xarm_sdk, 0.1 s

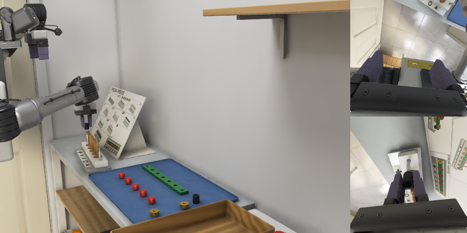R 521 203 132, 0 0 -100, 96 -27 0, 20. L 309 140 468, 0 0 -100, 0 -100 0, 94. Base. Camera -292 -1592 596, 58 78 -22, 80 -60 -3
right.set_servo_cartesian([521.3, 203.4, 132.2, -179.9, 0.0, 74.3])
right.set_gripper_position(181)
left.set_servo_cartesian([309.1, 140.2, 468.3, -180.0, 0.0, 0.0])
left.set_gripper_position(850)
base.move(0.0, 0.0, 0.0)

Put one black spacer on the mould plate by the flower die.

right.set_servo_cartesian([521.0, 202.7, 130.8, -179.9, 0.0, 74.3])
right.set_gripper_position(0)
left.set_servo_cartesian([309.2, 140.3, 468.3, -180.0, 0.0, 0.0])
